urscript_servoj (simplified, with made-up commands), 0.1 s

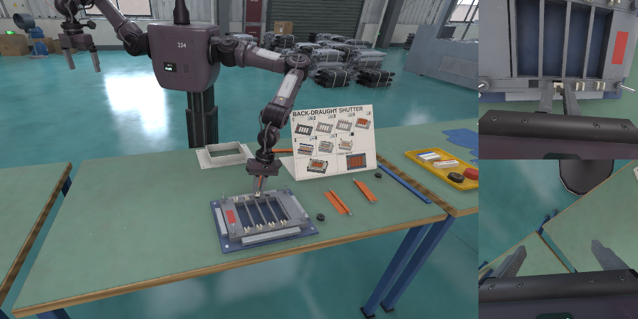R joints 5 136 22 126 -77 52 140, 344 -293 1213, 0 0 -100, 0 100 0, 110. L joints 56 81 -77 93 -55 -5 -51, 461 454 858, 24 -7 -97, 47 -86 18, 15. Torso joints 769. Base. Camera 1170 553 1449, -82 -20 -54, -26 97 3
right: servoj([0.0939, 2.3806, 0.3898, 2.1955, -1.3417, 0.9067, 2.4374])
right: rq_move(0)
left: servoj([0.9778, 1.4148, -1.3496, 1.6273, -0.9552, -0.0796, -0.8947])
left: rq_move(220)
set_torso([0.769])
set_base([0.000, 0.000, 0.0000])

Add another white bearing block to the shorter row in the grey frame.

left: servoj([0.9728, 1.4167, -1.3502, 1.6286, -0.9388, -0.0846, -0.8892])
left: rq_move(255)
set_base([0.000, 0.000, 0.0002])
